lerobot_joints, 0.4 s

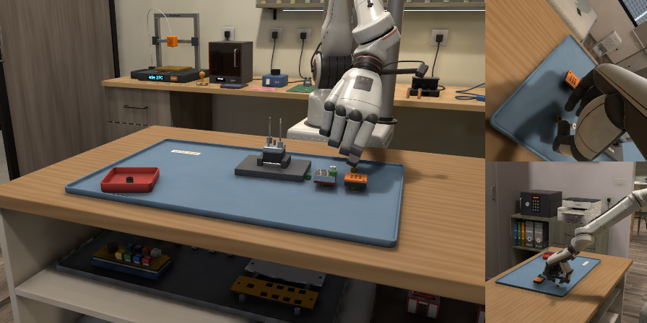R joints -25 9 119 -54 29 45, 597 179 25, 2 -16 -99, 99 12 0, 9, tips 24 44 155, 25 88 157, 8 62 105, -14 57 93, -30 56 85. Torso joints 372. Base. Camera 1500 342 312, -87 -40 -30, -42 91 1
{"j1.pos": -24.6, "j2.pos": 8.7, "j3.pos": 119.0, "j4.pos": -53.7, "j5.pos": 29.5, "j6.pos": 44.9, "grip.pos": 7, "thumb_x.pos": 24.4, "thumb_y.pos": 44.3, "thumb_z.pos": 154.8, "index_x.pos": 25.0, "index_y.pos": 88.3, "index_z.pos": 156.8, "middle_x.pos": 8.4, "middle_y.pos": 61.6, "middle_z.pos": 105.2, "ring_x.pos": -14.4, "ring_y.pos": 56.7, "ring_z.pos": 93.4, "little_x.pos": -29.9, "little_y.pos": 55.6, "little_z.pos": 84.5, "t1.pos": 372.1, "forward.pos": 0.0, "left.pos": 0.0, "turn_left.pos": 0.0}

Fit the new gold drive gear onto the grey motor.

{"j1.pos": -24.8, "j2.pos": 9.7, "j3.pos": 119.7, "j4.pos": -56.2, "j5.pos": 28.3, "j6.pos": 48.5, "grip.pos": 7, "thumb_x.pos": 24.3, "thumb_y.pos": 44.6, "thumb_z.pos": 154.9, "index_x.pos": 24.6, "index_y.pos": 88.3, "index_z.pos": 156.8, "middle_x.pos": 8.8, "middle_y.pos": 61.7, "middle_z.pos": 105.1, "ring_x.pos": -14.7, "ring_y.pos": 56.8, "ring_z.pos": 93.5, "little_x.pos": -29.2, "little_y.pos": 55.6, "little_z.pos": 84.7, "t1.pos": 372.1, "forward.pos": 0.0, "left.pos": -0.1, "turn_left.pos": 0.0}
